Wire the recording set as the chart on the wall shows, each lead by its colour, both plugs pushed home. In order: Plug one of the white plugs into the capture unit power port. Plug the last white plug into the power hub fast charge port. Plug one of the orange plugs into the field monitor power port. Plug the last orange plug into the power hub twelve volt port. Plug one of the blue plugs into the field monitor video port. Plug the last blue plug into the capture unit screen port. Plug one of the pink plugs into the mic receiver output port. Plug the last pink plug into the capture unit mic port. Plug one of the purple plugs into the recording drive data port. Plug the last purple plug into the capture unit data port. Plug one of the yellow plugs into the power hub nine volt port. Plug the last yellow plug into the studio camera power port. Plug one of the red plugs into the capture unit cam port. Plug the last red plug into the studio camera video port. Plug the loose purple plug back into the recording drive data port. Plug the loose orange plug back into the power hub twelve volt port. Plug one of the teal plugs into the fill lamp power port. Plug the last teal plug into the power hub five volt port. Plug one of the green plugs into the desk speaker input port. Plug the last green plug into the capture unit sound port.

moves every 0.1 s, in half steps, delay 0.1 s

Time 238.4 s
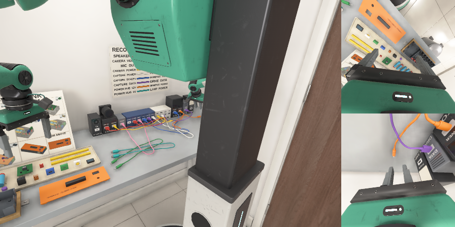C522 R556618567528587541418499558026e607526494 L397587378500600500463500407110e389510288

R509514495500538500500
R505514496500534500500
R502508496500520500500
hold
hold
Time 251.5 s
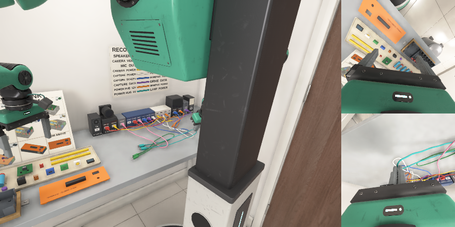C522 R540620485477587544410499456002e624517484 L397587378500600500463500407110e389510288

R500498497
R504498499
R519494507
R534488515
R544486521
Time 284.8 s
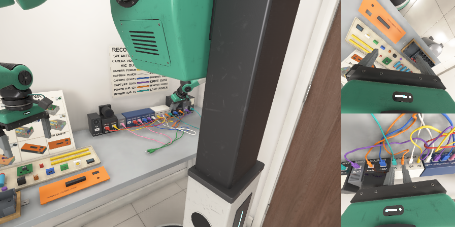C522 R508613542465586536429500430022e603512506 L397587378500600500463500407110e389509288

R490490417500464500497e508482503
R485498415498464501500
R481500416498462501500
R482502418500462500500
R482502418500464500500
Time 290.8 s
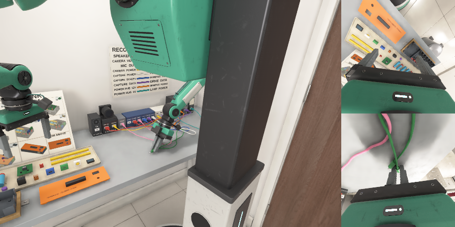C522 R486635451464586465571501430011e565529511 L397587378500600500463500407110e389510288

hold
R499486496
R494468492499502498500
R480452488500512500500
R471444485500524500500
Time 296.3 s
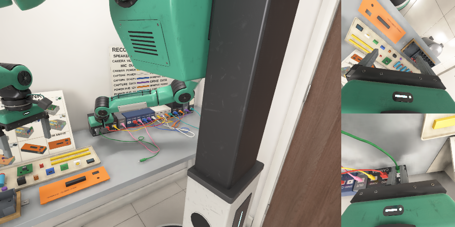C522 R411627476470586540420500441011e518559464 L396587378500600500463500407110e389510288

R493496511
R493498511
R495498510
R497498508
R498496507
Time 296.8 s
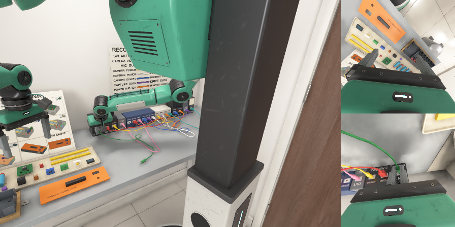C522 R409627478470587540420500441011e516558464 L396587378500600500463500407110e389510288

hold
hold
hold
R498502507
R492502515
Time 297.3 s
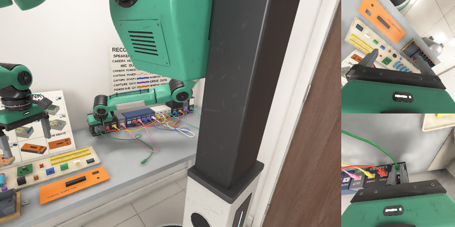C522 R408626479470586541420500441011e516558464 L396587378500600500463500407110e389510288

R490500519
R488500523
R488500523
hold
R490500519503500503500
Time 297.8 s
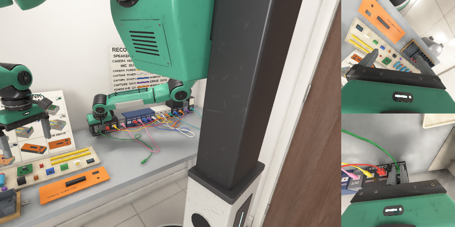C522 R408626480471587539419500441011e514557465 L397587377500600501463500407110e389510288

hold
hold
R495498512
R500496506503500503515
R500496503503500503505
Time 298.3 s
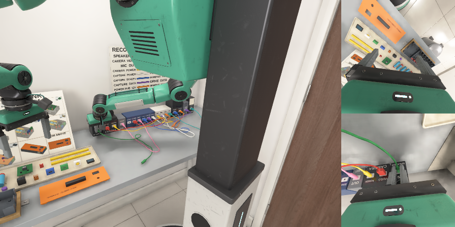C522 R408626480471587539419500441011e514557465 L396587378500600500463500407110e389510288

hold
hold
hold
R505498496
R506500495500500500485
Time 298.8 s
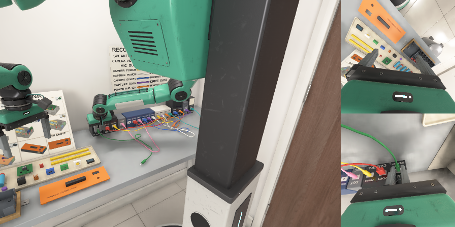C522 R407626480470586540419500441016e515558465 L397587378500600500463500407110e389509288

hold
hold
hold
R504500499
R501500502
R497500508
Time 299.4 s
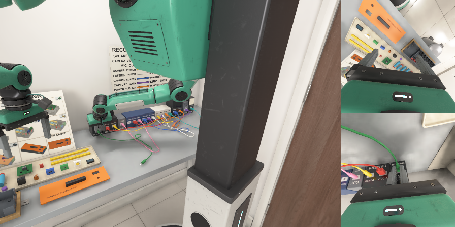C522 R407626480470586541419500441011e515558464 L396587378500600500463500407110e389509288

R493500514
R490500519
hold
R495500512
hold
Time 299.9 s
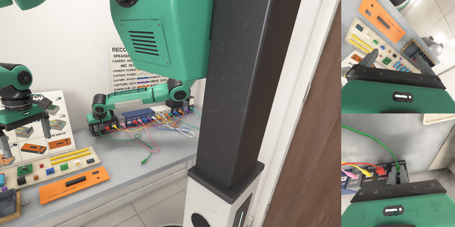C522 R407626481471587540419500441011e513557465 L397587378500600500463500407110e389510288

hold
R497498508
R500496506503500503514
R501496502501500502508
R503494497
R509476489
R518456484501498502500e520502514
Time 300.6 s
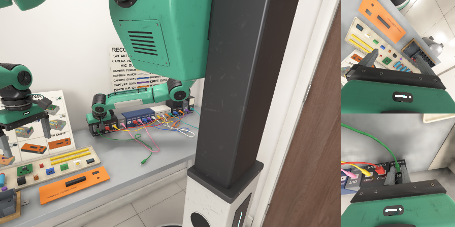C522 R406626481471587540419500441019e514557465 L396587378500600500463500407110e389510288

R526454478501488502500e534504524
R533464471500478500507
R538478468500470500500
R538488468500464500500
R539496469500464500500
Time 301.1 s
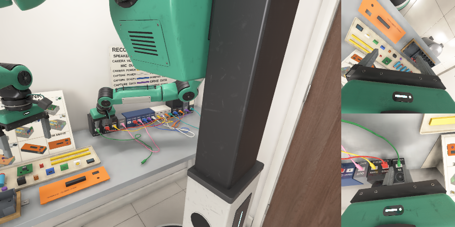C522 R414616475465586536429500430026e525559470 L396587378500600500463500407110e389510288

R539500469500464500500
R542502466498464501500
R542502469498464501500e545488535
R542502469500464500500
R542502469500464500500
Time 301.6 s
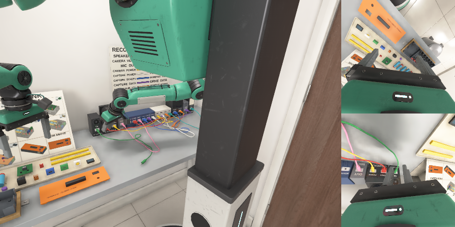C522 R425616466454586521457500410026e539558479 L396587378500600500463500407110e389509288

R541502468499464498500
R541502468499462498500
R544502468500462500500
R545502470498464501500
R543502471498464501500
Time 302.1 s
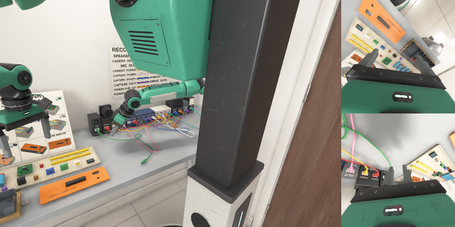C522 R436617457450587505492501400026e549554487 L396587378500600500463500407110e389509288

R545504470500464500500
R544504468500464500500
R544502468500462500500e510470536
R543502471500464500500
R545504472499464498500
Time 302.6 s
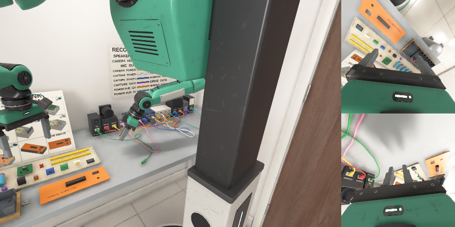C522 R448618449451587487527501404026e555547495 L397587378500600500463500407110e389509288

R545504470499464498500
R546502471500464500500
R548502470498462501500
R546504471498462501500
R546504471500464500500
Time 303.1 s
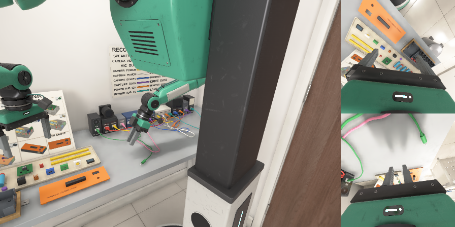C522 R460619441459587471558501419026e557540502 L397587378500600500463500407110e389509288

R546504471500464500500
R545504472500464500500
R546502471499464498500
R546502471499464498500
R542502475500466500500
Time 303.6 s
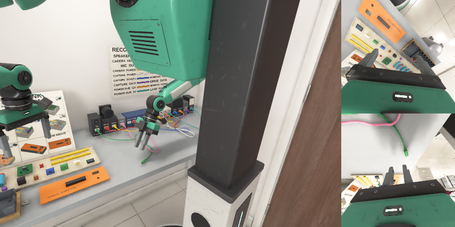C522 R472621433471587459582501443026e555535507 L397587378500600500463500407110e389509288

R525502484500480500500
R510500494
hold
hold
R500522500
